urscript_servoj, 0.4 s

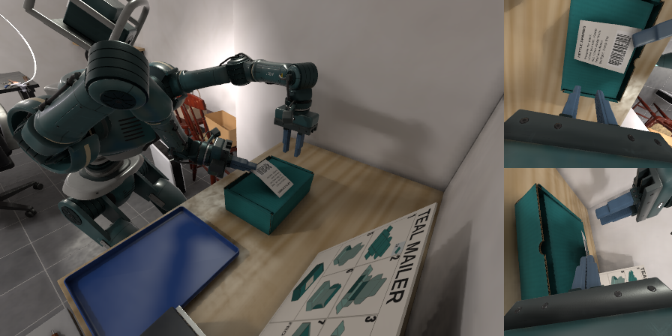R joints 124 5 -135 130 -159 82 61, 474 -16 127, 95 19 -26, 28 -11 95, 0. L joints 104 8 -94 53 -77 98 -67, 573 58 162, -1 -1 -100, -93 37 1, 28. Torso joints 258. Base. Camera 632 -559 512, -23 79 -56, 96 29 1
servoj([2.1624, 0.0834, -2.3604, 2.2687, -2.7825, 1.4386, 1.0645]) # right
rq_move(255) # right
servoj([1.8190, 0.1436, -1.6339, 0.9168, -1.3474, 1.7023, -1.1700]) # left
rq_move(191) # left
set_torso([0.258])
set_base([0.000, 0.000, 0.0000])

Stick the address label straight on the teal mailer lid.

servoj([2.0943, 0.0321, -2.3928, 2.2568, -2.8177, 1.5007, 1.1099]) # right
servoj([1.8206, 0.1426, -1.6334, 0.9148, -1.3467, 1.7042, -1.1706]) # left
set_torso([0.257])
set_base([0.000, 0.000, -0.0001])
